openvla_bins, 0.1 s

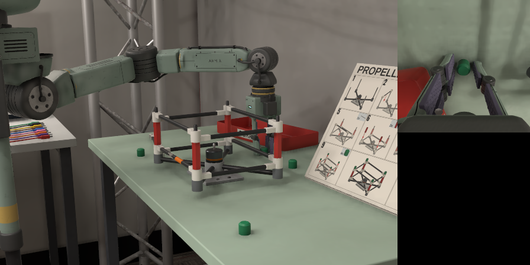R 182 43 1551, 3 98 21, -92 11 -37, 31. Base. Camera 389, -3 -98 -21

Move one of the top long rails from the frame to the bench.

128 119 126 128 128 128 66 128 128 128
